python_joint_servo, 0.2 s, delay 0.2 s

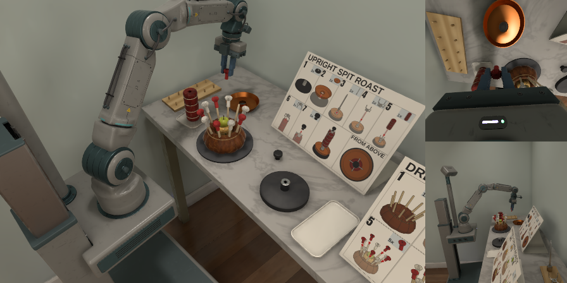R joints -14 35 -14 70 11 86 -7, 615 67 184, -17 4 -98, 11 -99 -6, 24. Torso joints 454. Base. Camera -141 -687 786, 49 56 -67, 71 -70 -7
arm.servo_j([-0.246, 0.618, -0.253, 1.214, 0.189, 1.498, -0.124])
arm.gripper.move(0.024)
torso.move(0.454)
base.move(0.000, 0.000, 0.000)

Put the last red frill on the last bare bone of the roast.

arm.servo_j([-0.133, 0.545, -0.300, 1.305, 0.166, 1.580, -0.287])
arm.gripper.move(0.020)
torso.move(0.453)
base.move(0.000, 0.000, 0.001)
